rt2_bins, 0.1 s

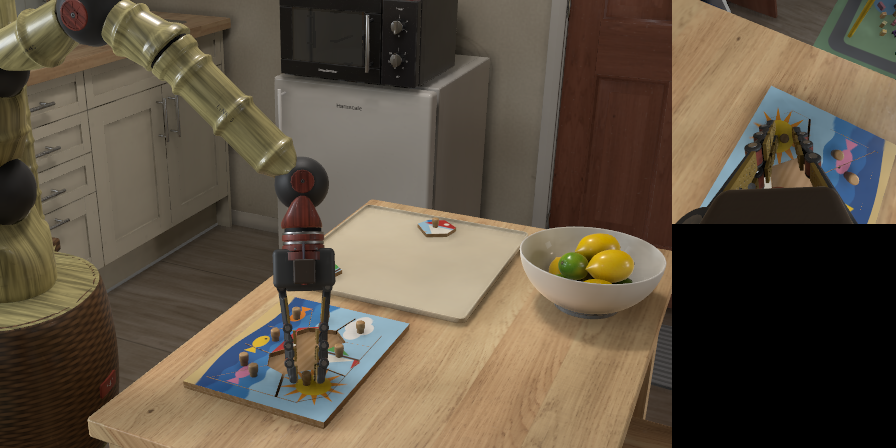R 632 -195 40, 11 -41 -90, -97 -26 0, 26. Base. Camera 903 -1303 743, -19 91 -38, 98 20 0

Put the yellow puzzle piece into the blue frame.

0 128 128 133 128 128 128 204 128 128 128
